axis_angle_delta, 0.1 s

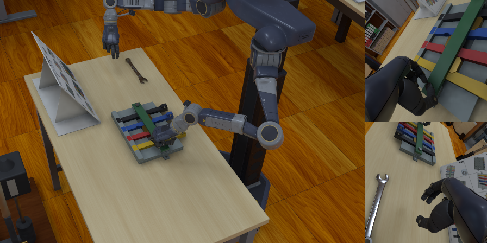R 444 -438 972, 0 0 -100, 36 93 0, 35, tips 14 22 124, 24 71 125, 7 71 126, -10 40 66, -22 39 59. L 465 138 896, 0 0 -100, -84 54 0, 7, tips 25 -30 108, 18 -58 109, 7 -45 63, -10 -43 56, -22 -42 51. Base. Camera 1055 1321 2307, -36 -63 -69, -89 45 5

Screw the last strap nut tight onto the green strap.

right position: -0.1 -0.1 0.0; rotation: 0.83 -0.44 -0.35 0.1; gripper: 3.5; thumb: 0.0 0.0 0.0; index: 0.0 -0.1 0.0; ring: 0.0 0.0 0.0; little: 0.1 0.1 -0.1
left position: -0.2 -0.1 1.8; rotation: 0.23 -0.52 -0.82 0.3; gripper: 1.2; thumb: -0.1 0.4 0.0; index: -0.1 -0.6 0.0; middle: 0.0 0.0 0.0; ring: 0.0 0.0 0.0; little: 0.1 0.1 0.1
base: 0.0 0.0 0.0
